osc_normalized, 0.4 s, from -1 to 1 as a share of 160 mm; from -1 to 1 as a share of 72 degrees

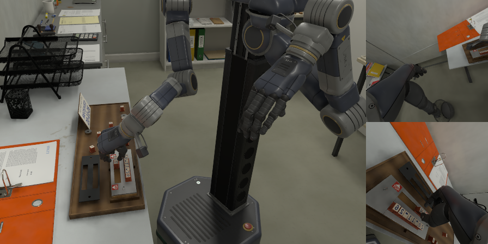R 483 22 811, -22 -33 -92, 90 -43 -6, 8, tips 15 30 125, 16 63 126, 6 44 70, -10 41 62, -21 39 58. L 322 430 1111, 0 0 -100, -100 0 0, 96, tips 15 12 123, 21 -106 124, 4 -106 125, -13 -107 122, -28 -104 102. Base. Camera 810 773 1461, -53 -66 -54, -79 61 4

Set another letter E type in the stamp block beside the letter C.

[-0.126, -0.442, 0.029, 0.189, -0.114, 0.069, 0.76, 0.000, -0.013, 0.000, -0.006, 0.019, 0.000, 0.000, -0.001, 0.014, 0.000, 0.000, 0.018, 0.006, -0.001, 0.009, -0.002, -0.003, 0.002, 0.000, 0.000, 0.000, -1.00, 0.000, 0.000, 0.000, 0.000, 0.000, 0.000, 0.000, 0.000, 0.000, 0.000, 0.000, 0.000, 0.000, 0.000, 0.000, 0.000, 0.000, 0.000]
